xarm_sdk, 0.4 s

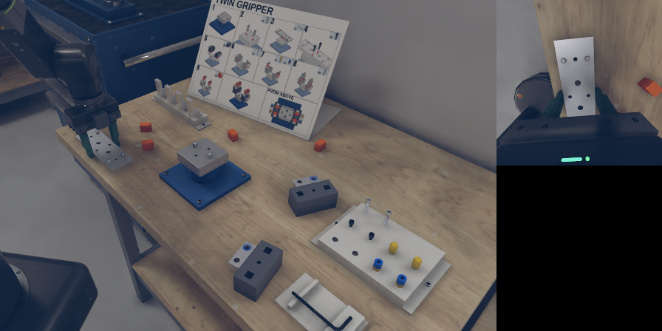R 551 51 813, 0 0 -100, 79 -61 0, 58. Base. Camera -166 -437 1386, 77 13 -63, 16 -99 -1
arm.set_servo_cartesian([551.2, 50.8, 813.1, -180.0, -0.3, 52.3])
arm.set_gripper_position(446)
base.move(0.0, 0.0, 0.0)

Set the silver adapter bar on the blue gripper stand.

arm.set_servo_cartesian([551.5, 50.4, 823.2, -180.0, -0.2, 52.3])
arm.set_gripper_position(369)
